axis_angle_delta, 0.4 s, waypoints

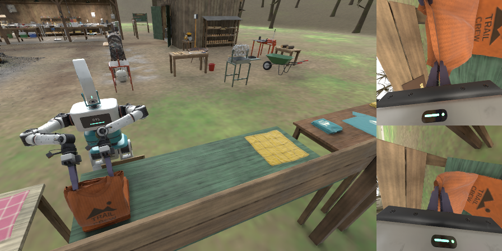R 710 -70 1136, 75 7 -66, -66 -6 -75, 7. L 693 99 1127, 75 7 -66, -66 -6 -75, 5. Base. Camera 1419 276 1884, -78 29 -55, 34 94 1

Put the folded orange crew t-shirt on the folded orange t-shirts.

right position: -12.0 -0.7 -10.8; rotation: -0.02 0.49 -0.87 3.2; gripper: 0.7
left position: -11.2 -0.6 -10.7; rotation: 0.02 0.41 -0.91 2.7; gripper: 0.0
